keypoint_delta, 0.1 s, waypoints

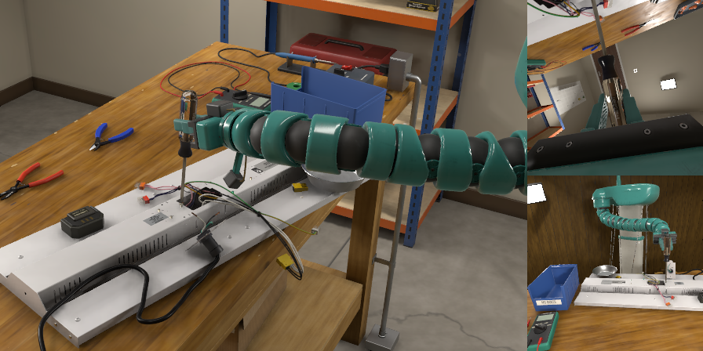R -116 581 1217, -68 24 69, -72 -4 -69, 25. Camera 808, 2 49 87, 100 -3 0

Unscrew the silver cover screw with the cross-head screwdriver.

R502502513465506463504510495
